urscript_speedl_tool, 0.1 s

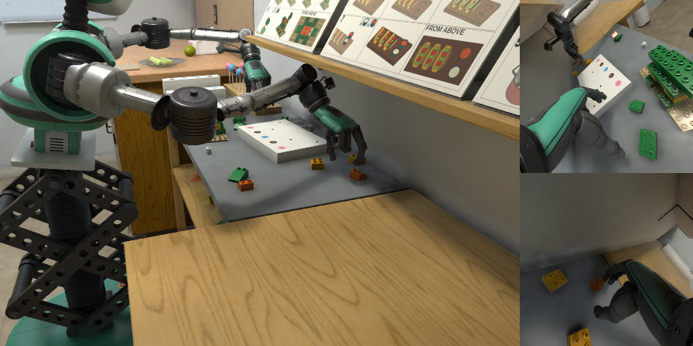R 207 397 991, 9 99 -7, 77 -11 -63, 52, tips 15 13 124, 24 80 125, 6 81 126, -10 40 66, -21 39 60. L -25 362 1423, 0 100 -1, -33 1 94, 96, tips 15 12 123, 24 -106 124, 6 -107 125, -10 -40 66, -22 -39 60. Base. Camera 1267, -1 40 91, 100 1 0

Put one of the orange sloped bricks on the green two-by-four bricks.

speedl(in_tool([0.007, 0.060, 0.016, -0.05, -0.19, 0.90]), a=5) # right
rq_move(117) # right
set_thumb([0.000, 0.000, 0.000]) # right
set_index([0.000, 0.000, 0.000]) # right
set_middle([0.000, 0.000, 0.000]) # right
set_ring([0.000, 0.000, 0.000]) # right
set_little([0.000, 0.000, 0.000]) # right
speedl(in_tool([0.000, 0.000, 0.000, 0.00, 0.00, 0.00]), a=5) # left
rq_move(0) # left
set_thumb([0.000, 0.000, 0.000]) # left
set_index([0.000, 0.000, 0.000]) # left
set_middle([0.000, 0.000, 0.000]) # left
set_ring([0.000, 0.000, 0.000]) # left
set_little([0.000, 0.000, 0.000]) # left
set_base([0.000, 0.000, 0.00])
